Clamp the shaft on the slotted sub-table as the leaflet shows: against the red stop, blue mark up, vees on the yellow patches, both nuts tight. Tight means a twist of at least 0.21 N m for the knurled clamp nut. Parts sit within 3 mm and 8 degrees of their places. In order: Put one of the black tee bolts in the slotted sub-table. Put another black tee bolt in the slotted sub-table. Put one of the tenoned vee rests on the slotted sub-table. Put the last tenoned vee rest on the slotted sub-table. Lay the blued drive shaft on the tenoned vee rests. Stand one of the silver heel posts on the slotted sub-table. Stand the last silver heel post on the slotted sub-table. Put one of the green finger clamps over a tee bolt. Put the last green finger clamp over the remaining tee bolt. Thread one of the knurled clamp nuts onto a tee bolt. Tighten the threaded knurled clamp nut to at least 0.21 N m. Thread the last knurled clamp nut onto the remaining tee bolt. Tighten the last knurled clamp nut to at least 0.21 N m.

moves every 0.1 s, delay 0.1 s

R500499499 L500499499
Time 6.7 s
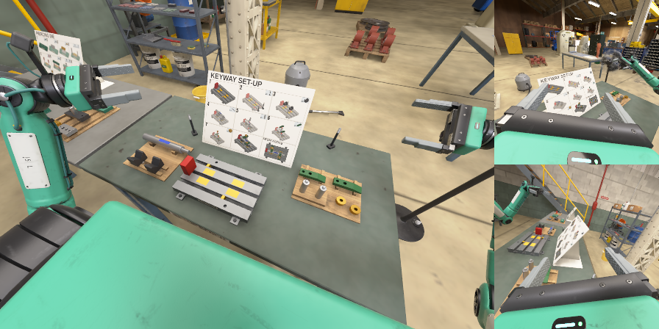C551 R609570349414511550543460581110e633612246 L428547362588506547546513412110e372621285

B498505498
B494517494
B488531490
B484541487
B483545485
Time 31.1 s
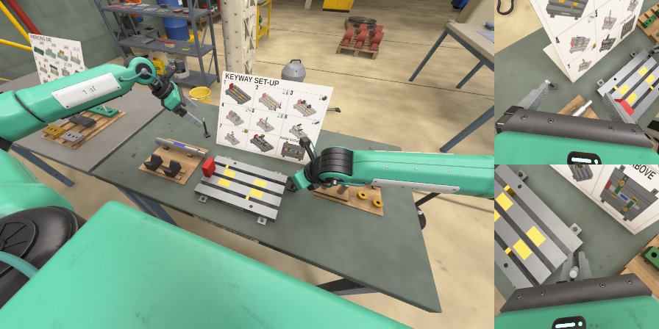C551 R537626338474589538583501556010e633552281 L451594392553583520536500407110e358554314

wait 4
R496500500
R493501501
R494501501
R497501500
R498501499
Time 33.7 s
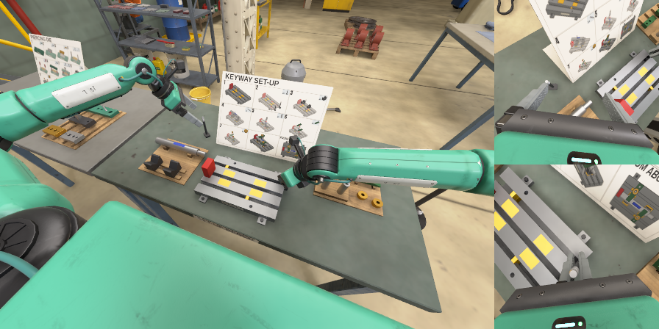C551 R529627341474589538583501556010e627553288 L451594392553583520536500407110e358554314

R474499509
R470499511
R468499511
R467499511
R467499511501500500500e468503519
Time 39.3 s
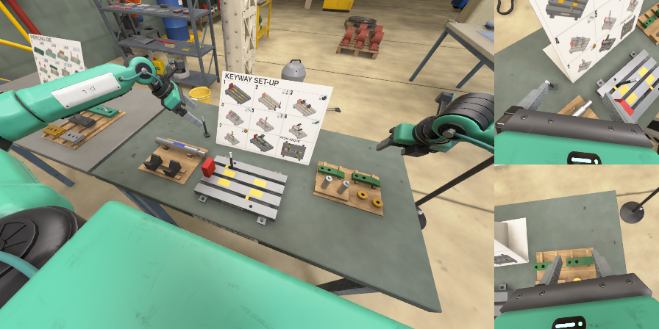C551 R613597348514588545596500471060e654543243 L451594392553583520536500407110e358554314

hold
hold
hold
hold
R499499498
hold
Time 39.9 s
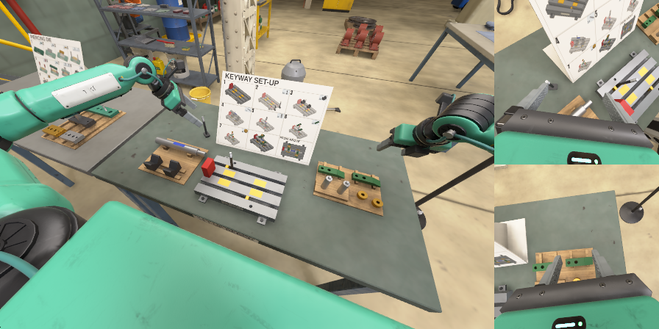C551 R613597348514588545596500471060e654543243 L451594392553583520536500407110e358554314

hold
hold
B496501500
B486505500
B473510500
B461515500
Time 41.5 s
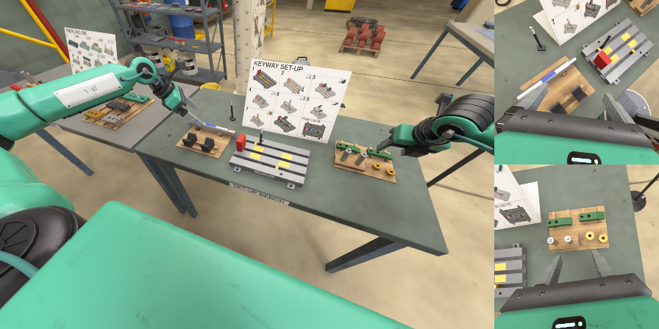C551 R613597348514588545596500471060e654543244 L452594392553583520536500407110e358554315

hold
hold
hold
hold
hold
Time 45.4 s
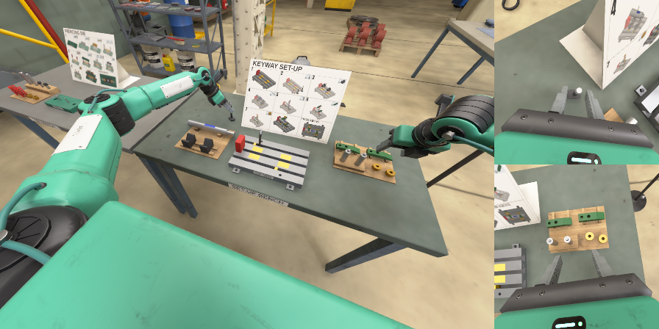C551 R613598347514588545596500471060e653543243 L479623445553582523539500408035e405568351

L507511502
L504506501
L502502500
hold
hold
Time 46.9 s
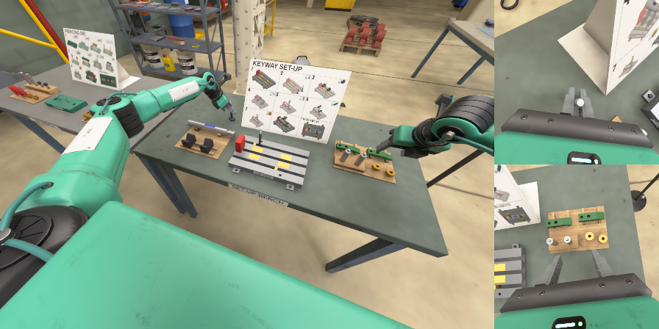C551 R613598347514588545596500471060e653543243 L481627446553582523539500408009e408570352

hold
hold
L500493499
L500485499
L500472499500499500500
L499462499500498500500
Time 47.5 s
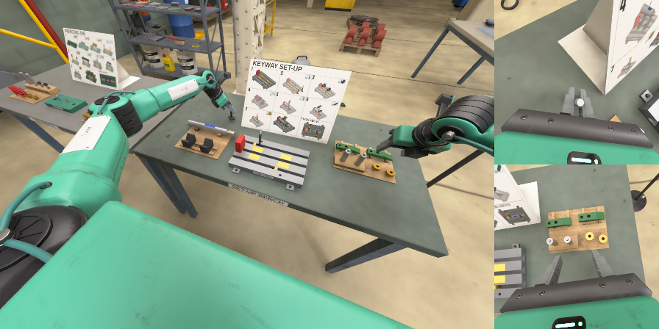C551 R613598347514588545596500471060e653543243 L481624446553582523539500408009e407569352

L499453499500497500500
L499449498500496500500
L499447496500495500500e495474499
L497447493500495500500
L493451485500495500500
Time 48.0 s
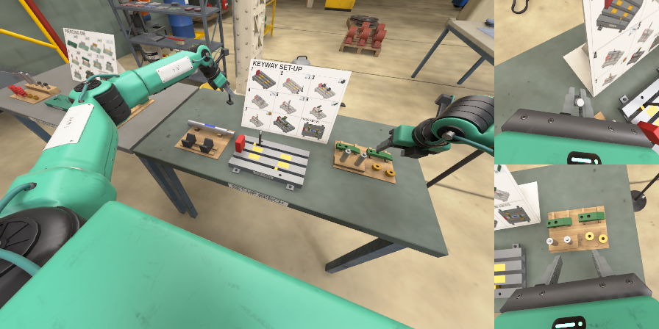C551 R613598347514588545596500471060e653543243 L481597445551582527546500411009e402555351

L490460475500495500500
L486472465500495500500
L484483457500495499500
L488494452499495499500
L496501450499496500500
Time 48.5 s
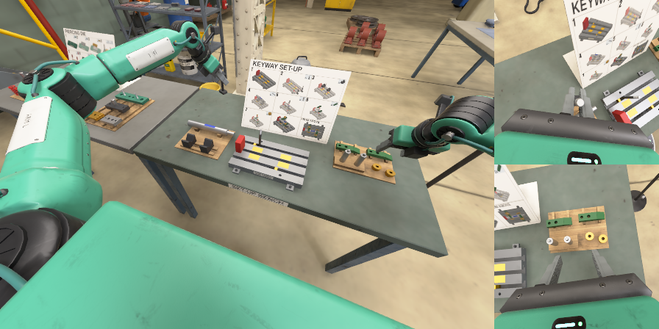C551 R613598347514588545596500471060e654543243 L474581428548582533555501417009e383550341

L508506450500496500500
L519507452500495500500e489498491
L528507456499495500500e502496501
L534506459499495500500e509497507
L539506462499495500500e517496513
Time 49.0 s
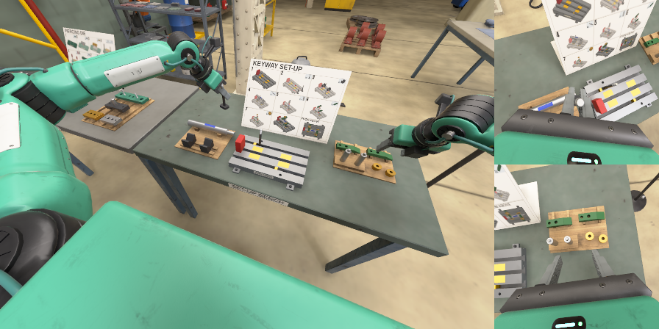C551 R613597347514588545596500471060e654543243 L481583405545582536562500422009e378548336

L541506465500496500500
L542505468500496500500
L543505469500495500500
L543505469500495500500
L543505469500495500500e541495521
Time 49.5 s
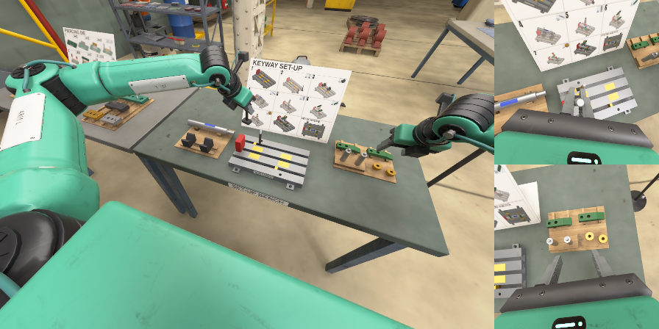C551 R613597347514588545596500471060e653543243 L504587387541582540569500428009e390547345

L543505468500495500500
L543505469500495500500
L542505469500495500500
L543505469500495500500e555497514
L542507470500495500500e555499511
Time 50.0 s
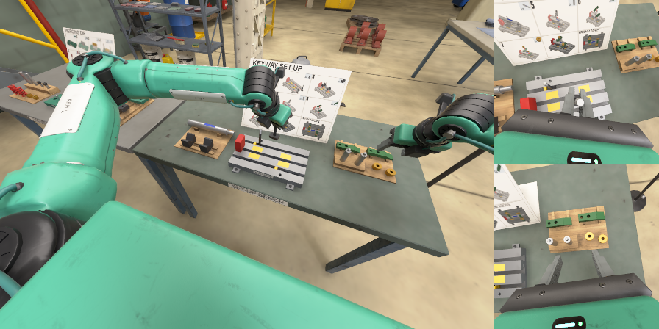C551 R613597347514588545596500471060e653543243 L528590370537582544576500435009e415545355

L541508470500495500500e554503508
L538512472500495500500e554504504
L533516475500496500500
L526520480500496499500
L520525484500496499500
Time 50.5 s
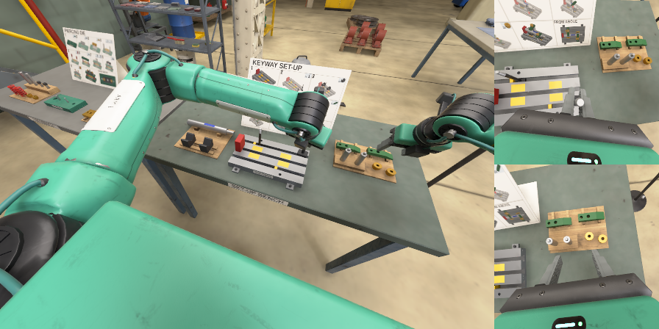C551 R613597347514588545596500471060e653543243 L550597355532582547582500443009e444546359

L515528488500497500500
L511529491500497500500
L509530492500497500500
L507529493500497500500e515517497
L506524494e512514497
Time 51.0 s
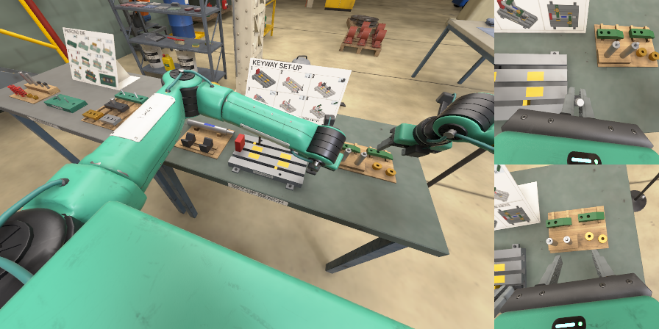C551 R613597347514588545596500471060e653542243 L559615348529583548586500449009e460558357

L504518495500498499500e510512497
L501510497
L499503499
L499500499
hold
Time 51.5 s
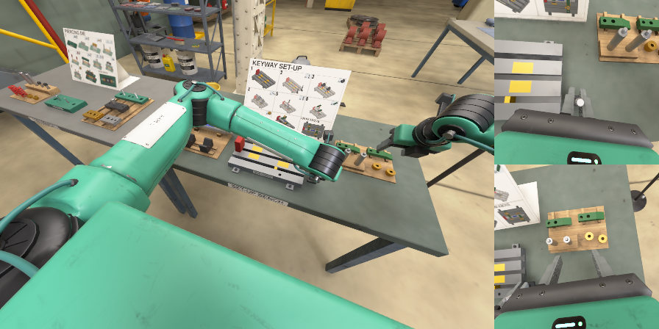C551 R613597347514588545596500471060e653543243 L561622347528582549587499451009e462561357

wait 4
L498499500
hold
L498499500
hold
hold
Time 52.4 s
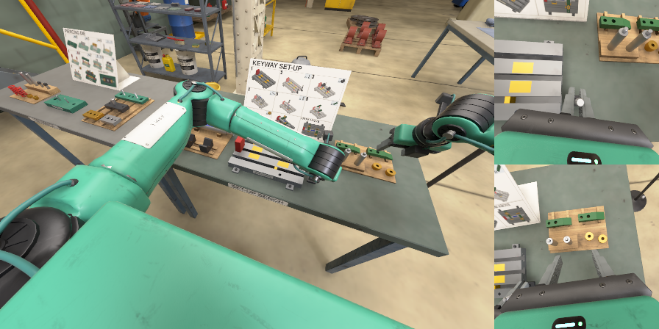C551 R613597347514588545596500471060e653543243 L561623347528582549587499451009e462562357

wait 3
L495502502501499500500
L491505504
L490505504
L492502502
L496501500
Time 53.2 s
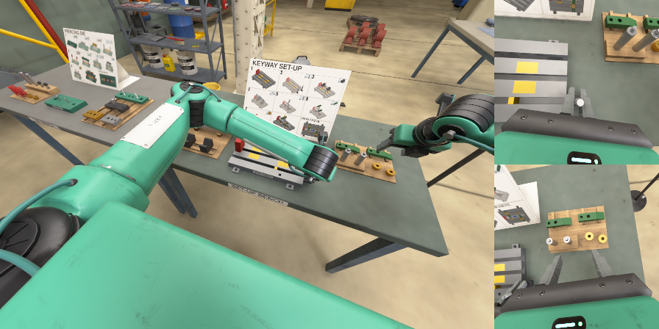C551 R613597347514588545596500471060e653543243 L558625349528582550588500452009e459563357

L498502500
L498503500
L498504500
L498505500
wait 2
L496503501
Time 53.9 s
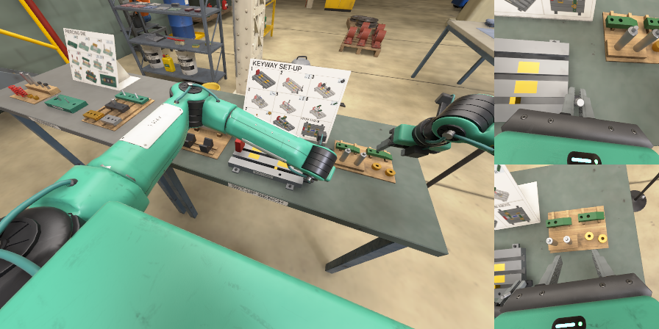C551 R613597348514588545596500471060e653543244 L558625349528582550588500452009e459563358

L494502502
L493500502
L494499501
L496499500
hold
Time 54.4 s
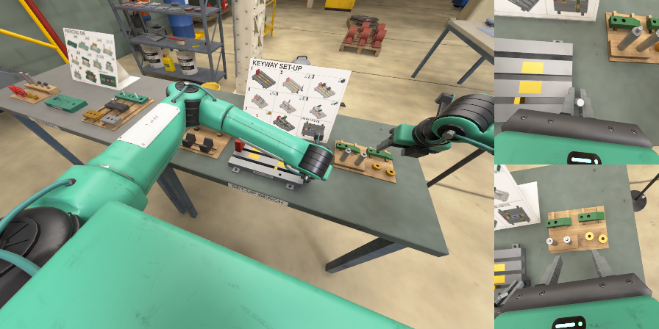C551 R613597347514588545596500471060e653543243 L556625350528582550588500452009e457563358

hold
hold
L492499502
L485499504
L479499506e480495503
L476499508
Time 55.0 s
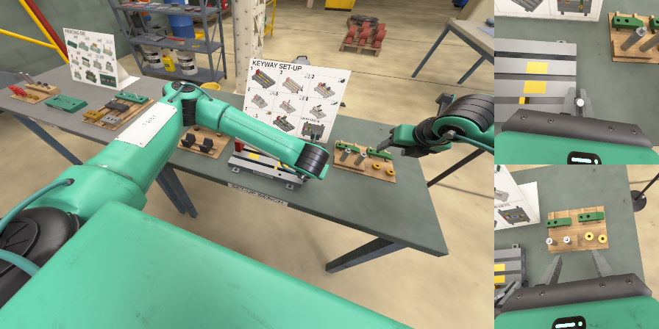C551 R613597347513588545596500471060e653543243 L552625351528582550588500452009e451562359

L472499510
L469499511
L472499509
L478499507
L484499505500500501500
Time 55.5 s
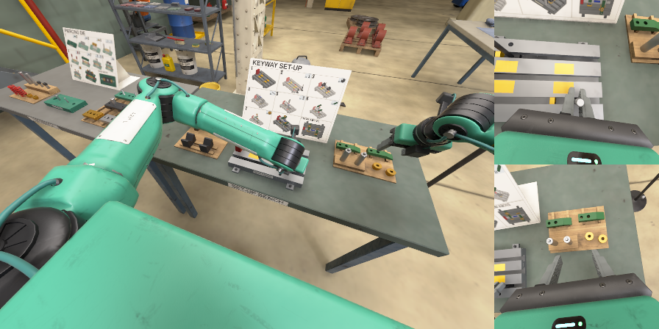C551 R613597347514588545596500471060e653543243 L539624356528582550588499452009e438561359

L489499503
L494499501
hold
hold
L498499500500500500531
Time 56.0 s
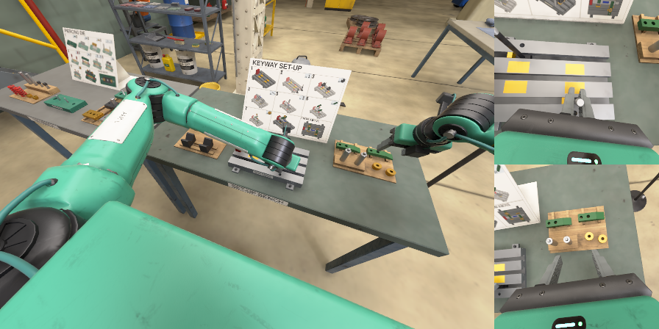C551 R613597347514588545596500471060e653543243 L534624358528582550587500452009e432560359

hold
hold
hold
hold
hold
hold
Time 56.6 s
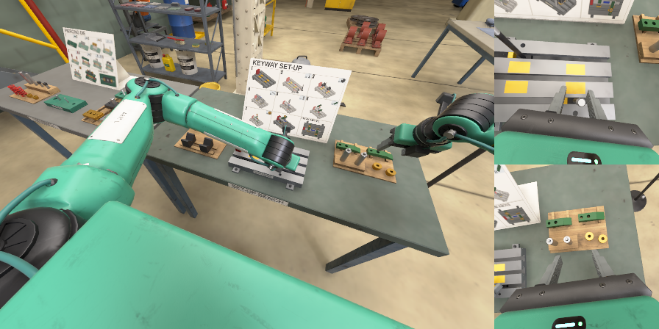C551 R613597347514588545596500471060e653543243 L534624358528582550587500452040e432560359

L497495496e501495500
L495489492e500492500
L493480488e497489500
L490474485500499500535e496486500
L485471484499499500500
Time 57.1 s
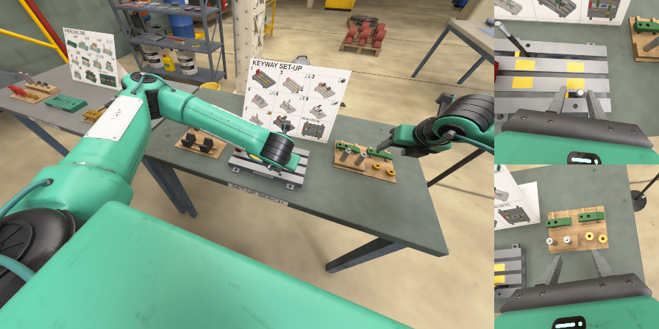C551 R613597347514588545596500471060e653543243 L532618355528582550588500452041e431557359

L480472485498499501500
L472476492499498501500
L464483501499498501500
L456490509498498501500e452492488
L451495515498498501500e445495483
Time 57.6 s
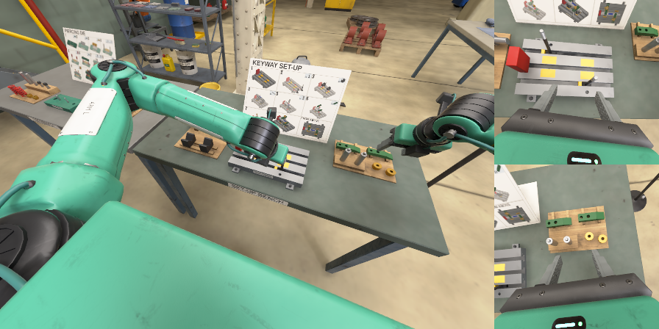C551 R613597347513588545596500471060e653543243 L514605352525584549589500455075e413548355

L450500517498498501500e443500479
L450501519499498501500e444502475
L450502519499498501500e446503471
L450502519498498501500e450502468
L451502519498498501500
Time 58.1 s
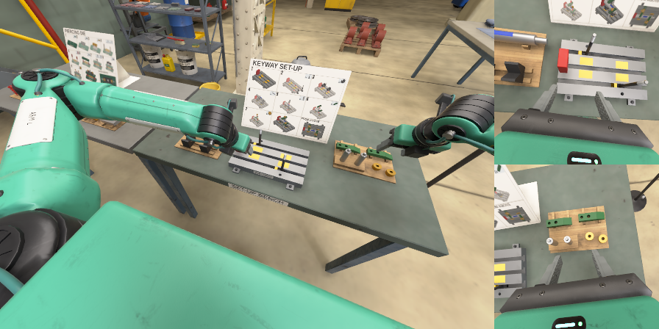C551 R613598347514588545596500471060e653543243 L487607362522586547591500458075e383550340

L451502519499498501500
L452503518499498501500
L454502517498498501500
L458503514
L462504512499498500500
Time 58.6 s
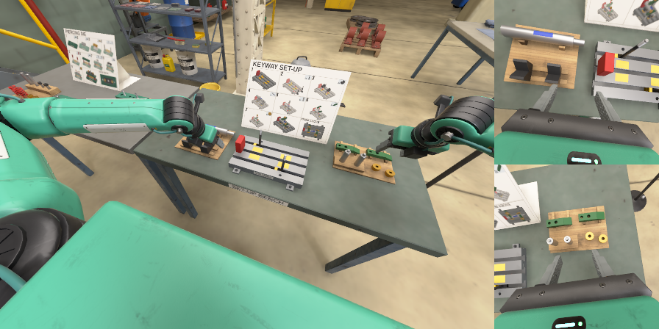C551 R613598347514588545596500471060e654543243 L461610372519587545592500461075e362553320

L469503508
L477503506500499501500
L485502503500499501500
L492501501
L496500500
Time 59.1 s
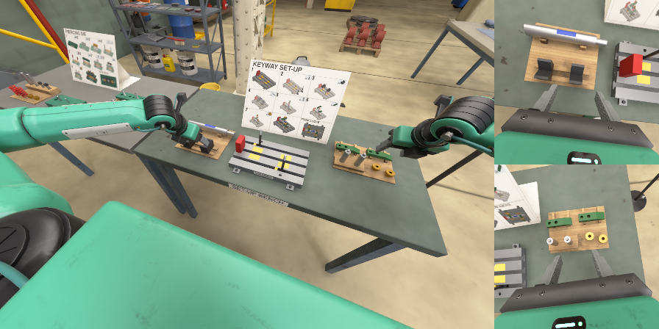C551 R613598348514588545596500471060e654543243 L450612376518588545593500462075e356554311

hold
hold
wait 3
L502499498
hold
hold
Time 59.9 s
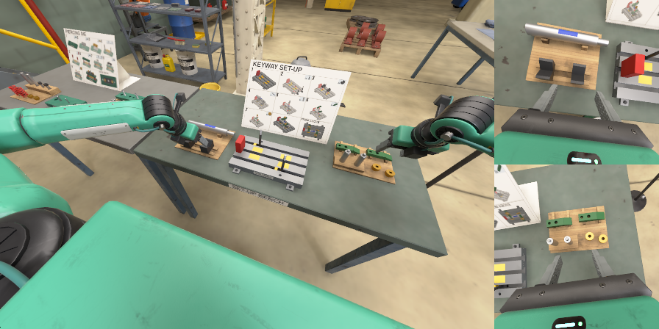C551 R613598348514588545596500471060e654543243 L450612376518588545593500463075e356554312

hold
L502507502500499500480
L504515505
L505519508
L505520508500499500500
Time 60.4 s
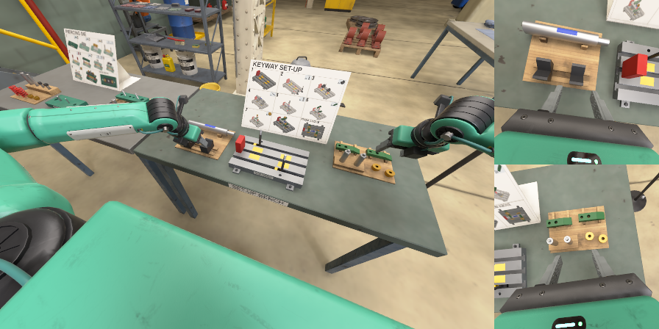C551 R613598348514588545596500471060e654543244 L451615377517588545593500463055e358554314

L504519508
L504518507
L503517507
L503515507
L502511506
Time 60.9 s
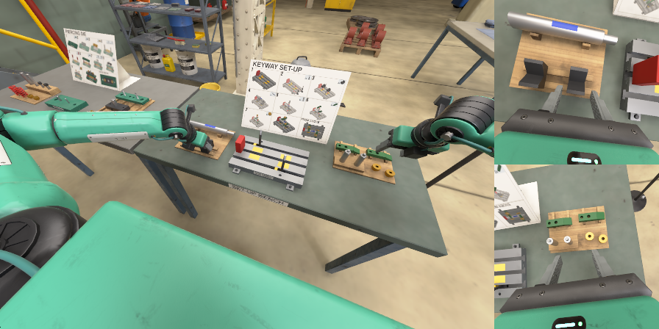C551 R613598347514588545596500471060e654543243 L453626382517588545593500464055e361557319

L502506503
L501502501
hold
hold
L500499498500500500460
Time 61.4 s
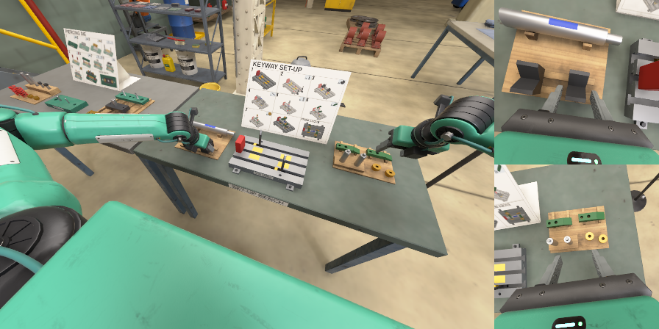C551 R613598347514588545596500471060e654543243 L454630384517588545593500464055e363558321

L500499499500500500460
L500499499500500500460
L501499499500500500464
hold
hold
L500493499
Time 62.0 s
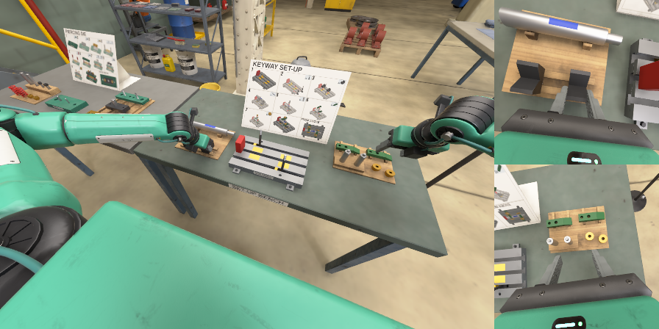C551 R613598347514588545596500471060e654543243 L454630384517588545593500464036e363558321

L500485499
L502473499
L504463497
L512461495e504489507
L522464493
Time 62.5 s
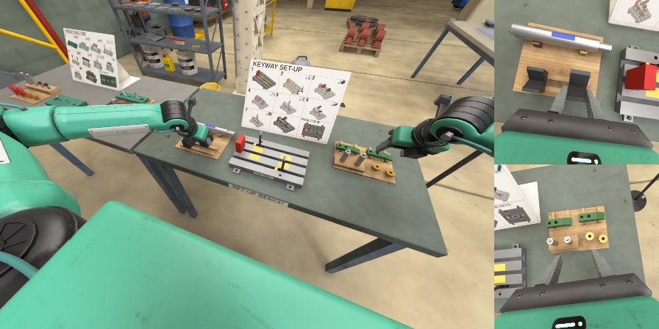C551 R613598347514588545596500471060e654543243 L456616383517588544593500464036e363555321

L534473491
L544481489
L549487487
L549491486e540496535
L550492485e544493534
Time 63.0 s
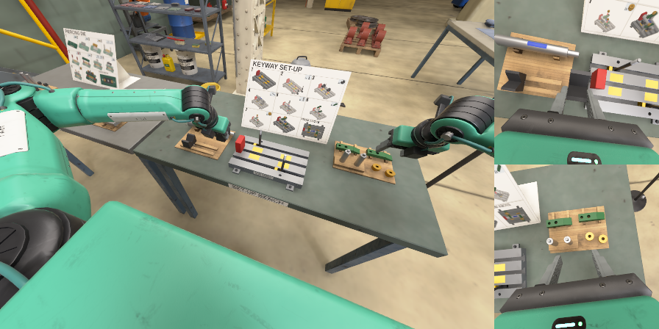C551 R613599347514588545596500471060e653543243 L479608377517588544593500464036e379552337

L550492486501501499500e545494531
L550492486e547497528
L549492486e551498526
L549494486e552497523
L549496487e553496519
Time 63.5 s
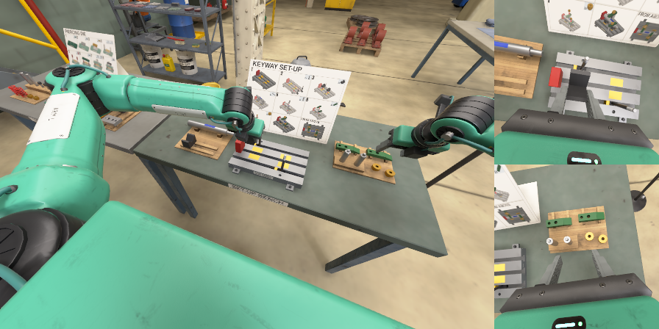C551 R613599347514588545596500471060e653543243 L507605370517588544593500464036e405550352

Re499504503 L545501487
L540504488e546505511
Re499497502 L533512489e539511510
L527521491
L521521494
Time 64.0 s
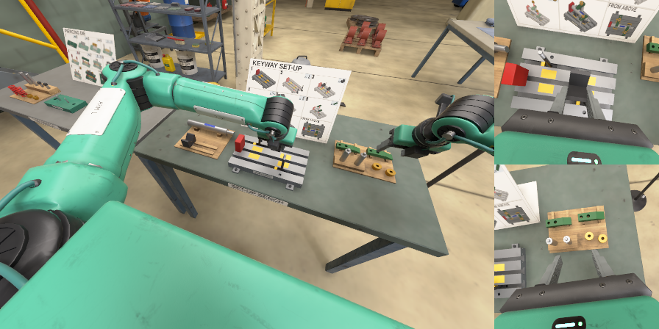C551 R613598347514588545596500471060e653543243 L529610365517588544593500464036e428552358

L516525494
L511521496
L508516497
L504509498
L501503498
